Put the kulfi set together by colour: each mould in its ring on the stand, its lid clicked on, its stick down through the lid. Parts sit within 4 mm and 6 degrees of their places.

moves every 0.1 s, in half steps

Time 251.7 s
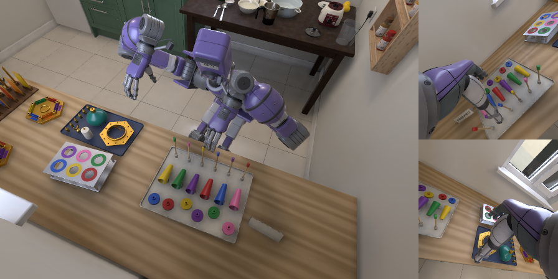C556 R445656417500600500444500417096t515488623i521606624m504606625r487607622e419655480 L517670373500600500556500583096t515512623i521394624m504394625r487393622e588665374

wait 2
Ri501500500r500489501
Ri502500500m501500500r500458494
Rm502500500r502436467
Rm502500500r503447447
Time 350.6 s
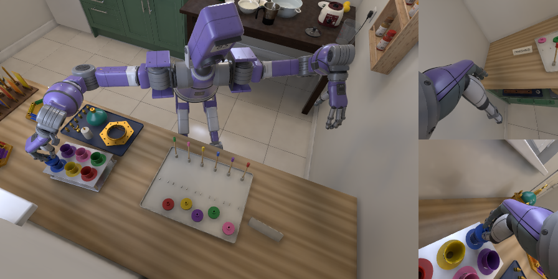C556 R353701362500600500405500468007t516535625i524558625m506556626r490543556e376670444 L623662397500600500484500599096t515512623i521394624m504394625r487393622e627664475

R500522500
R501522502
R500520500
R500516500
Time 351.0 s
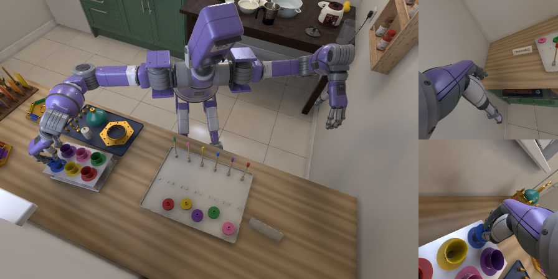C556 R352706362500600500405500468007t516535625i524558625m506556625r490543556e376670445 L623662397500600500484500599096t515512623i521394624m504394625r487393622e627664475

R500510500
hold
Rt501512496i499495498m500493496
Rt501513496i499494498m500492496
Rt501515495m500491495
R500508500
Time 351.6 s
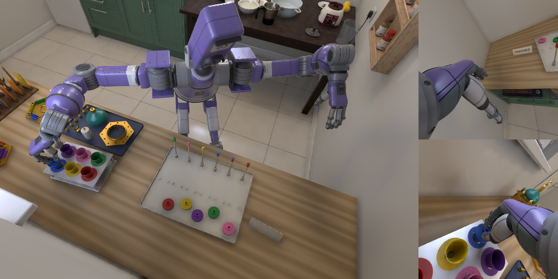C556 R352706362500600499405500468007t516535625i524558625m507555625r490543556e376670445 L623662397500600500484500599096t515512623i521394624m504394625r487393622e627664475

R500512500i498494498
R500514500
R500518500
R500522500
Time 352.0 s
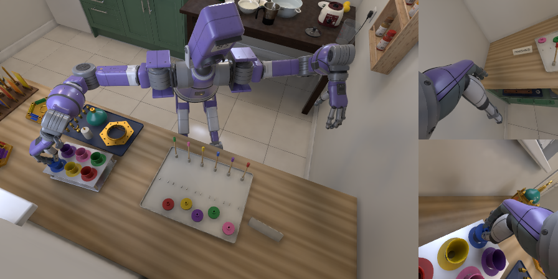C556 R353707361500600499405499468007t517535624i523558625m507555625r490543556e376670445 L623662398500600500484500599096t515512623i521394624m504394625r487393622e627664475

R498524501t500516495i499494498m499493498
R498528501
R498532501
hold
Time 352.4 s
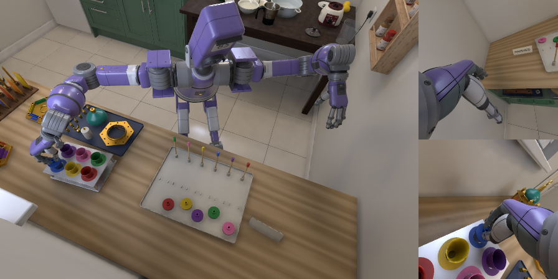C556 R353707361500600498405499468006t516536624i524558625m506556625r490543556e376670445 L623662398500600500484500599096t515512623i521394624m504394625r487393622e627664475

hold
R498524501t500508498i499497499m500497499
R498516501t500501500i500500501m500499500
R498508501t500499500i500501500m500501500
R498502501t500498500i500502500m500502500
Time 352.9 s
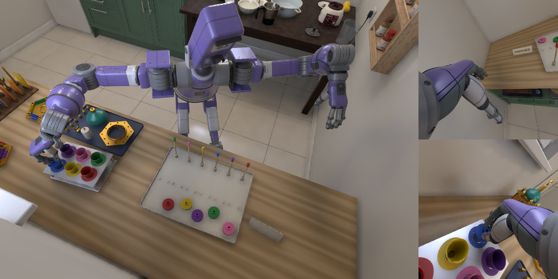C556 R353707362500600499405500468008t516534625i524559626m506556625r490543556e376670445 L623662397500600500484500599096t515512623i521394624m504394625r487393622e627664475

R498500501t500498500i500503500m500503500
R500496500502498501500t500497500i500503500m500503500
R504474499502494501500t499491500i500508500m500511500r500499504
R512452497500490500500t499487500i500513500m500515500r500499505
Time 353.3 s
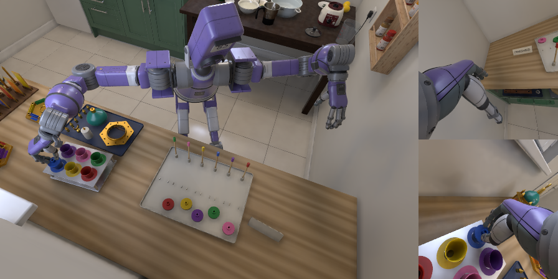C556 R353703361500600500406500465021t516529625i524565625m506563625r490542557e376669445 L623662397500600500484500599096t515512623i521394624m504394625r487393622e627664475

R544456488500486500500t499489500i500510500r500499505
R580474481500482500500t500494500i500506500r500499505
R601490475500480500500t500498500r500499505
R609500473500480500500r500499504
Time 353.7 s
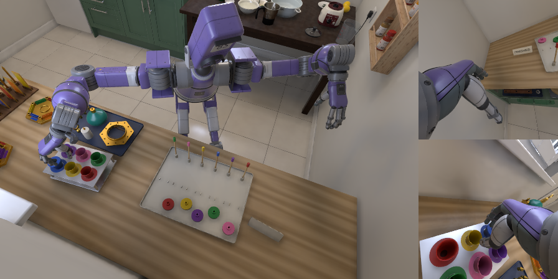C556 R370698357499600500412499453038t515520625i524573625m506573625r490541564e376669442 L623662397500600500484500599096t515512623i521394624m504394625r487393622e627664475

R609504473499482498500r500499503
R609506473499482498500
R611504472502482499500
R609504473502482499500
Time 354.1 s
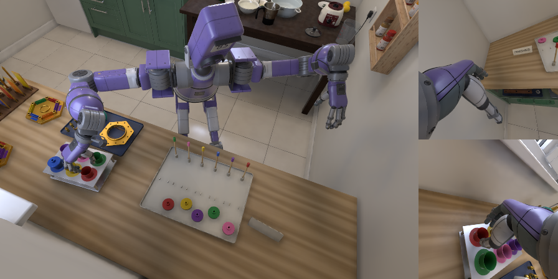C556 R394699352499600500419500441038t515520625i524573625m506574625r490540566e378668432 L623662397500600500484500599096t515512623i521394624m504394625r487393622e627664475

R607504473499482498500e517490441
R609506473499482498500e521486438 Le501500502
R609506475500482500500
R607502473500480500500
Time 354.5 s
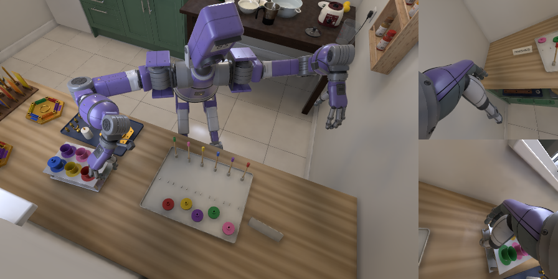C556 R418700346499600500428499431038t515520625i524573625m506574625r490540566e383665419 L623662397500600500484500599096t515512623i521394624m504394625r487393622e627664475

R611504472499480498500
R609506473499482498500
R611504474500482500500e551486426
R609504473500482500500e557484429
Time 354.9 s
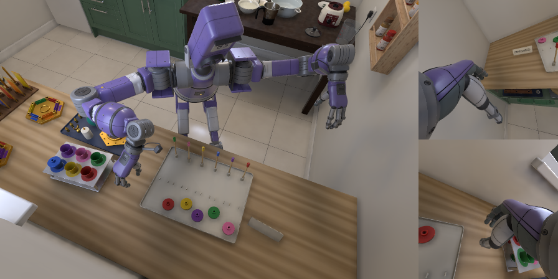C556 R441701340499600500438499422038t515520625i524573625m506574625r490540566e392663403 L623662397500600500484500599096t515512623i521394624m504394625r487393622e627664475

R609504473500482500500e562488431
R607506473502480499500e564494437
R609504475499480498500e573496439
R609504475499482498500e574494445
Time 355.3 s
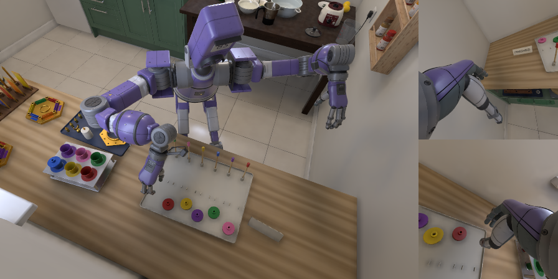C556 R465702335500600500449500414038t515520625i524573625m506574625r490540566e407661389 L623662397500600500484500599096t515512623i521394624m504394625r487393622e627664475

R611506472499482498500e576492451
R607510473500482500500
R593530477500482500500
R578548481499482498500
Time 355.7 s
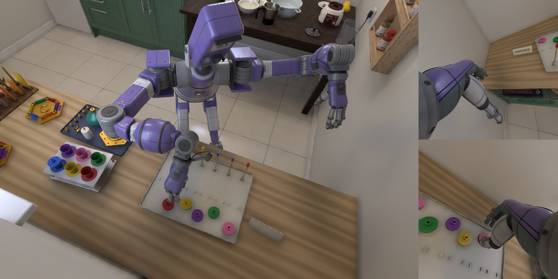C556 R486707330499600501461501408038t515520625i524573625m506574625r490540566e423661379 L623662397500600500484500599096t515512623i521394624m504394625r487393622e627664475

R546554488498486499500
R517548495498492499500
R502528499
hold
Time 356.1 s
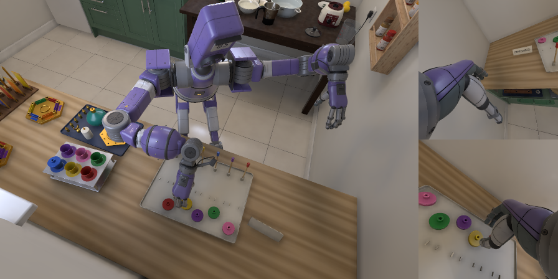C556 R491714329500600500466500406038t515520625i524573625m506574625r490540566e427666377 L623662397500600500484500599096t515512623i521394624m504394625r487393622e627664475

hold
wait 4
R498500501
hold
hold
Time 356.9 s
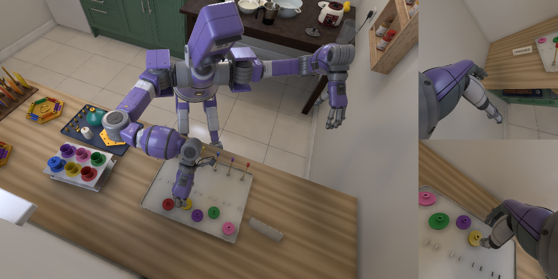C556 R490714329500600500466500406038t515520625i524573625m506574625r490540566e427667377 L623662397500600500484500599096t515512623i521394624m504394625r487393622e627664475

hold
R500518500t500506500i500495500m500495500
R500538500
R500554500t500506500i500494500m500495500e500520500
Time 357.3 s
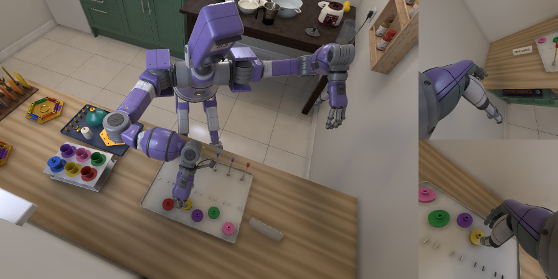C556 R490720329500600500466500406029t515525625i524569626m506569625r490540566e427669377 L623662397500600500484500599096t515512623i521394624m504394625r487393622e627664475

R500558500t500505500i500494500m500495500e500520500
R501550502t500505500i500494500m500495500
R501534502t500505500i500494500m500495500
R500518500t500505500i500494500m500495500
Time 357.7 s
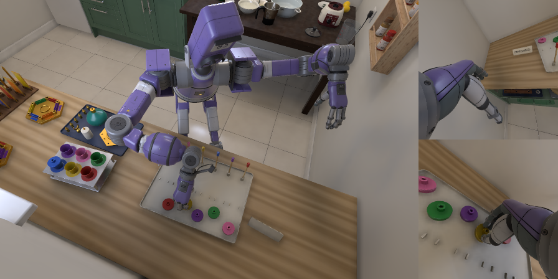C556 R490729329500600500466500406018t515530625i524562626m506564625r490540566e427673377 L623662397500600500484500599096t515512623i521394624m504394625r487393622e627664475

Rt500505500i500494500m500495500
R500500500t500505500i500494500m500495500
Rt500505500i500494500m500495500
Rt500501500i500499500m500495500
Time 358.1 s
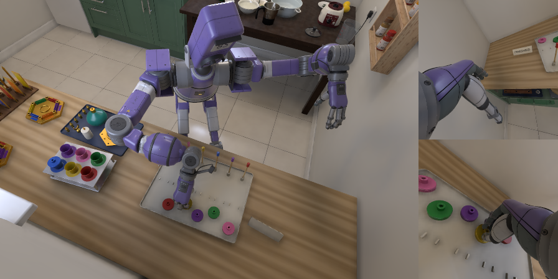C556 R490729329500600500466500406010t515534625i524557626m506559626r490540566e427673377 L623662397500600500484500599096t515512623i521394624m504394625r487393622e627664475

Rt500504499i499497499m500499499
Rt501510497i498495498m500497498r500500498
Rt501515495i498493497m500496497r500500497
Rt501512496i499494498m500496498
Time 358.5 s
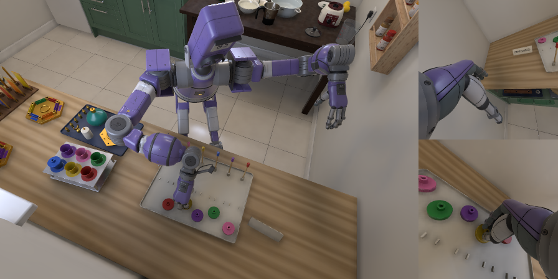C556 R490729329500600500466500406007t514535624i524556626m506558625r490540564e427673377 L623662397500600500484500599096t515512623i521394624m504394625r487393622e627664475

Rr500500497
Rt502510497m500495498r500500497
hold
R500496500r500500497
